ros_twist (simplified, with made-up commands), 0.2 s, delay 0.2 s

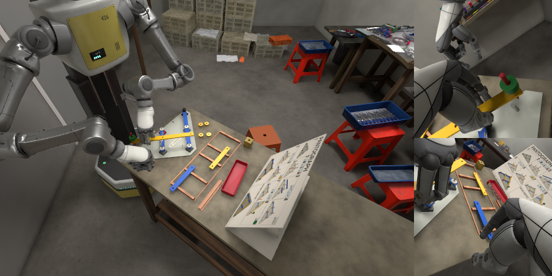R 571 -253 108, 0 0 -100, 71 70 0, 16, tips 15 28 134, 16 74 135, 7 47 80, -11 43 71. L 469 -141 108, 0 0 -100, -71 70 0, 16, tips 16 -33 134, 26 -65 135, 7 -65 135, -11 -47 61. Base. Camera 1032 -496 822, -37 55 -75, 81 58 3

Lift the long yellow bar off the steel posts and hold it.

right_twist: {linear: {x: 0.000, y: 0.002, z: 0.001}, angular: {x: 0.00, y: 0.00, z: 0.00}}
right_gripper: {position: 0.016}
right_thumb: {thumb_x: 0.000, thumb_y: 0.000, thumb_z: 0.000}
right_index: {index_x: 0.000, index_y: 0.000, index_z: 0.000}
right_middle: {middle_x: 0.000, middle_y: 0.000, middle_z: 0.000}
right_ring: {ring_x: 0.000, ring_y: 0.000, ring_z: 0.000}
left_twist: {linear: {x: 0.039, y: 0.188, z: -0.001}, angular: {x: 0.00, y: 0.00, z: 0.00}}
left_gripper: {position: 0.002}
left_thumb: {thumb_x: 0.000, thumb_y: 0.005, thumb_z: 0.000}
left_index: {index_x: 0.000, index_y: 0.000, index_z: 0.000}
left_middle: {middle_x: 0.000, middle_y: 0.000, middle_z: 0.000}
left_ring: {ring_x: 0.000, ring_y: 0.000, ring_z: 0.000}
cmd_vel: {linear: {x: 0.000, y: 0.000}, angular: {z: 0.00}}
